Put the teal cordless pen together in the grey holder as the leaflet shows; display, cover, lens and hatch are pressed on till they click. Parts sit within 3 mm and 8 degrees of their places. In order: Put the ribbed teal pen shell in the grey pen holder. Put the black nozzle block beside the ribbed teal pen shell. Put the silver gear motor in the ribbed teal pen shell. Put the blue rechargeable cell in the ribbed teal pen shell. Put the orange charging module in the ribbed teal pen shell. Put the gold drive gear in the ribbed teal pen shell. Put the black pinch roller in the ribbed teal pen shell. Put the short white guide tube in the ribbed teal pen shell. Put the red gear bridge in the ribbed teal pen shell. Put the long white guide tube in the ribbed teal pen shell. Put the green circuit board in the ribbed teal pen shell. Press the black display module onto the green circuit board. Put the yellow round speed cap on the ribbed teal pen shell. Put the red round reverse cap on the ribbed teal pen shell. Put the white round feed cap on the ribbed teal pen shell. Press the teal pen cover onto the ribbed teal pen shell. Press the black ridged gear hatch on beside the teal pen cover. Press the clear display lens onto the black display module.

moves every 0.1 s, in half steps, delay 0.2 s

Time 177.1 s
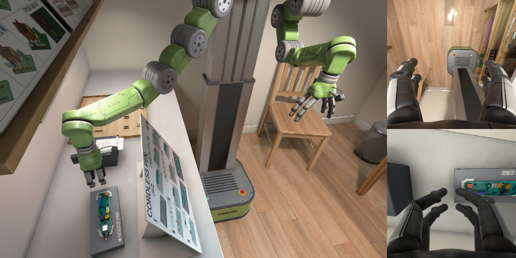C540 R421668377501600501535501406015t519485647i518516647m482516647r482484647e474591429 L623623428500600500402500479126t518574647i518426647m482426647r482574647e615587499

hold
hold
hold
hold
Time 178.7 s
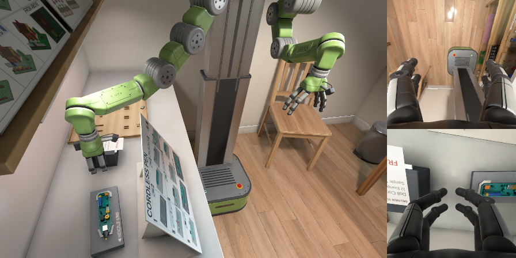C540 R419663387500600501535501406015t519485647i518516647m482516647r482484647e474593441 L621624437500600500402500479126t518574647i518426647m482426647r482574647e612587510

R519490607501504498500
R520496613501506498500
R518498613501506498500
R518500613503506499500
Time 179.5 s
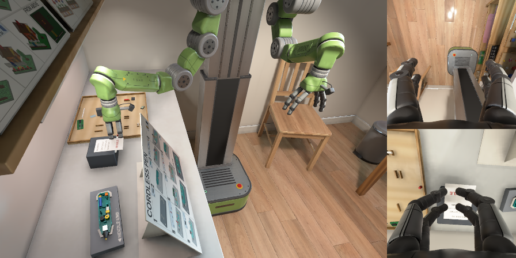C540 R425658426500600500529500404015t519485647i518516647m482516647r482484647e491610468 L621624438500600500402500479126t518574647i518426647m482426647r482574647e612587510

R518504613502506501500
R517506610
R516512605501504498500
R514522589503504499500
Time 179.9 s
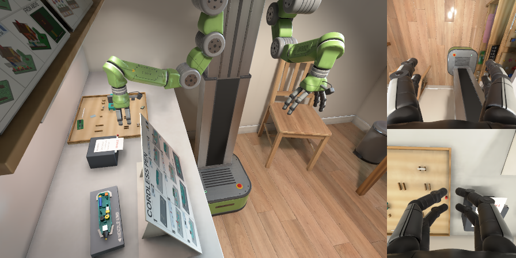C540 R429658450500600500525500403015t519485647i518516647m482516647r482484647e501612478 L621624438500600500402500479126t518574647i518426647m482426647r482574647e612587510

R512532571503504499500
R509544544
R504548522502502501500
R500542507
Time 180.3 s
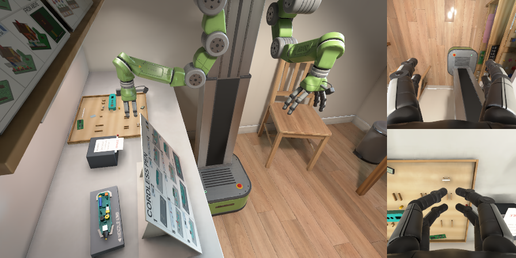C540 R432662470500600500523500403015t519485647i518516647m482516647r482484647e507614482 L621624438500600500402500479126t518574647i518426647m482426647r482574647e612587510

R502530501
R502516501
hold
hold
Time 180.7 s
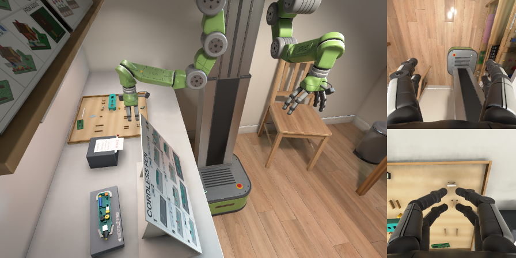C540 R432672474500600500522500402015t519485647i518516647m482516647r482484647e509615482 L621624438500600500402500479126t518574647i518426647m482426647r482574647e612587510

hold
hold
R500510500
R498522499498500499500
R498526499
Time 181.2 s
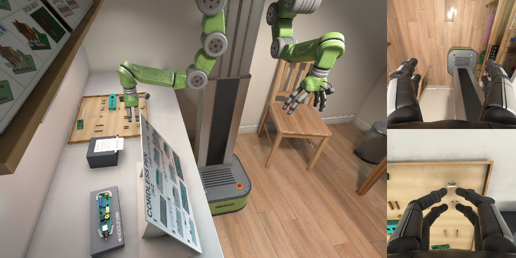C540 R432672474500600500522500402015t519485647i518516647m482516647r482484647e509615483 L621624438500600500402500479126t518574647i518426647m482426647r482574647e612587510

R500524500
R499520502
R500514500
R502506501
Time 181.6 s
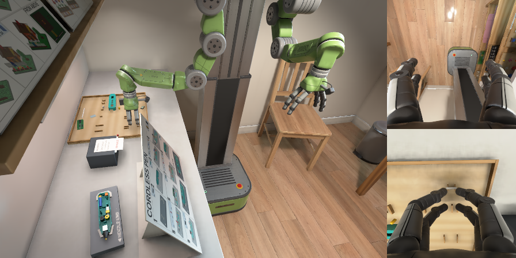C540 R432677474500600500522500402015t519485647i518516647m482516647r482484647e508616482 L621624438500600500402500479126t518574647i518426647m482426647r482574647e612587510

hold
hold
hold
hold
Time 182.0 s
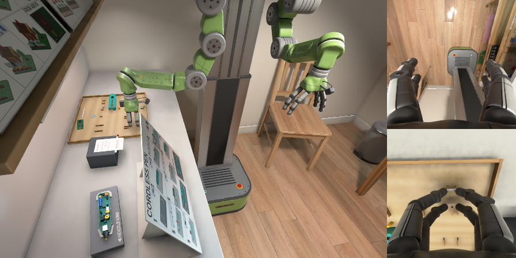C540 R432679474500600500522500402015t519485647i518516647m482516647r482484647e508616482 L621624438500600500402500479126t518574647i518426647m482426647r482574647e612587510

R500500500
hold
R502502501
Rt500506500i500495500m500495500r500506500
Ri500499500
Rt500500499m500495500r500506500
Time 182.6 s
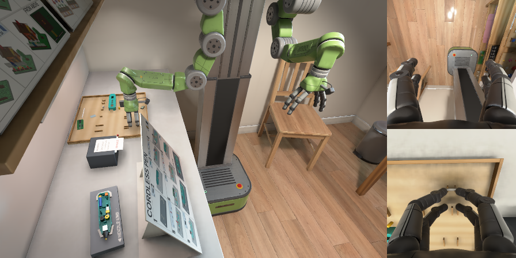C540 R432680474500600500522500402015t519485647i518516647m482516647r482484647e508616482 L621624438500600500402500479126t518574647i518426647m482426647r482574647e612587510

Rm500494499r500506499
Rm500494500r500506500
Rt500499500m500495500r500505500
R502502501i500498499m500499499r500501499
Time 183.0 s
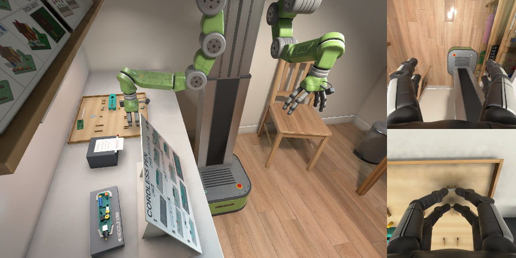C540 R432680474500600500522500402013t519486646i518515647m482510647r482491647e508616482 L621624438500600500402500479126t518574647i518426647m482426647r482574647e612587510

Rt500504499i500493498m500494497r500506497
Rt500506498i500490497m500492496r500508496
Rt500506498r500508496
Rt500505498i500492497m500491496r500509496
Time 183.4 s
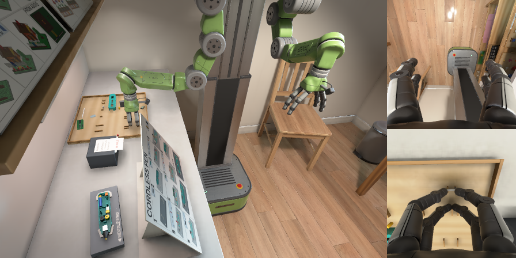C540 R432680474500600500522500402012t519486646i518514646m482507646r482494646e508616482 L621624438500600500402500479126t518574647i518426647m482426647r482574647e612587510

R500502500
hold
hold
R502488501
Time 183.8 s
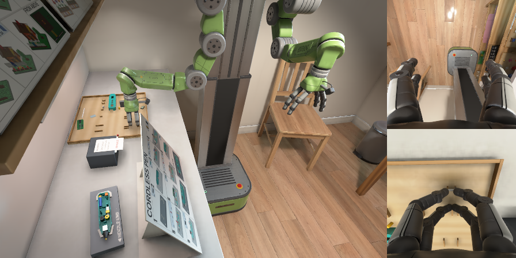C540 R432680474500600500522500402008t519488645i518512646m482506646r482495646e508616482 L621624438500600500402500479126t518574647i518426647m482426647r482574647e612587510

R502472501
R499452502500498500500
R498438499
R500424490500498500500
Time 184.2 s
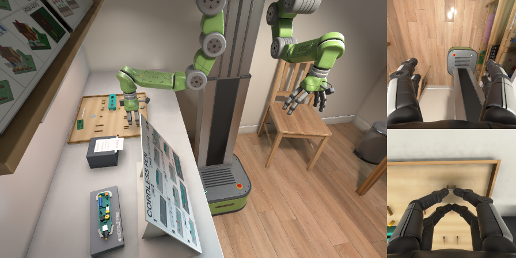C540 R432677474500600500522500402008t519488645i518511646m482506646r482495646e509616482 L621624438500600500402500479126t518574647i518426647m482426647r482574647e612587510

R498416474500496500500
R494424445
R488442414501496498500
R485466398501494498500
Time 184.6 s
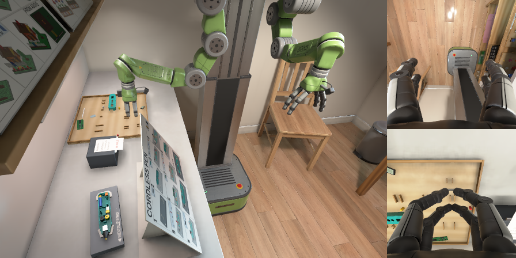C540 R432664473500600500523500403008t519488645i518511646m482506646r482495646e507614482 L621624438500600500402500479126t518574647i518426647m482426647r482574647e612587510

R486482392498494499500
R486492389
R486496389498496499500
R486498392498496499500
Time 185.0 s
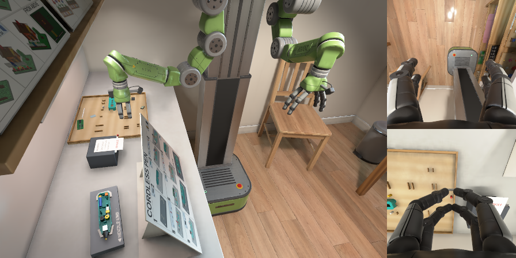C540 R429654452500600500527500404008t519488645i518511646m482506646r482495646e499611477 L621624438500600500402500479126t518574647i518426647m482426647r482574647e612587510

R486498392497496501500
R487498390497494501500
R487498390
R486498392499496502500
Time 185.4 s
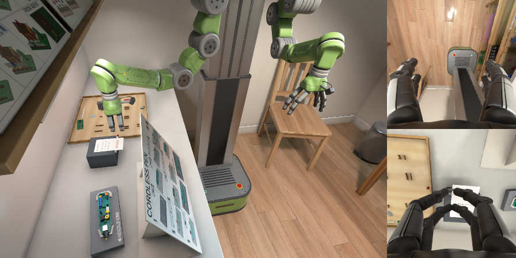C540 R426654431501600501529500404008t519488645i518511646m482506646r482495646e489608467 L621624438500600500402500479126t518574647i518426647m482426647r482574647e612587510

R486500392496496502500
R487504397496496502500
R489508406497496501500
R491516421497496501500
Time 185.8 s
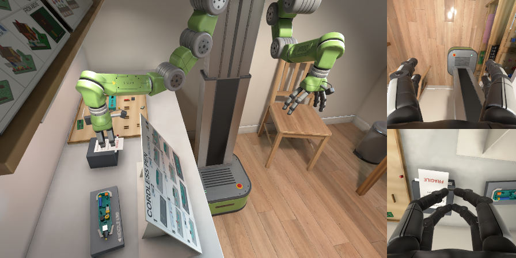C540 R423654408501600501532501405008t519488645i518511646m482506646r482495646e481602453 L621624438500600500402500479126t518574647i518426647m482426647r482574647e612587510

R493526439
R496536466
R498540489
R501526503
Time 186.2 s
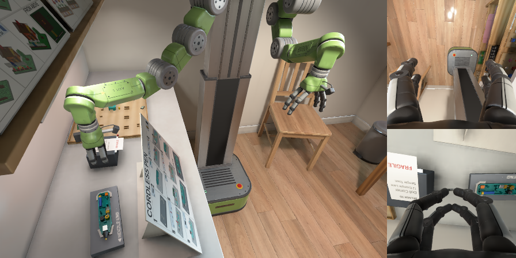C540 R420658387501600501535500406008t519488645i518511646m482506646r482495646e474594441 L621624437500600500402500479126t518574647i518426647m482426647r482574647e612587510

R499508504
hold
hold
R502498501499500502500
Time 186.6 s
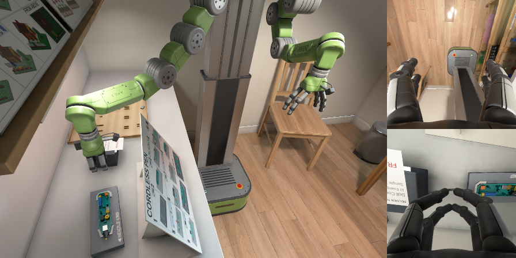C540 R420663386501600500535500406008t519488645i518511646m482506646r482495646e474593440 L621624438500600500402500479126t518574647i518426647m482426647r482574647e612587510

B506500500
B516500500
B527500500
R504502493 B537500500
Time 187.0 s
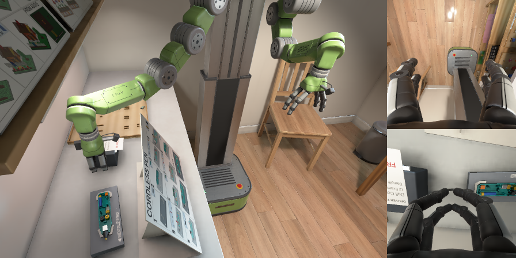C540 R420663385500600499535499406008t519488645i518511646m482506646r482495646e474593440 L621624437500600500402500479126t518574647i518426647m482426647r482574647e613587509

B546501500
B551501500
B553500500
B552500500
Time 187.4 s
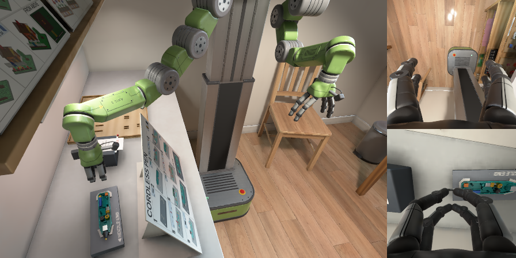C540 R423663371500600499535499406008t519488645i518511646m482506646r482495646e478593426 L624623423500600500402500479126t518574647i518426647m482426647r482574647e616587495

B549500500
B543500500
B535500500
B525501500
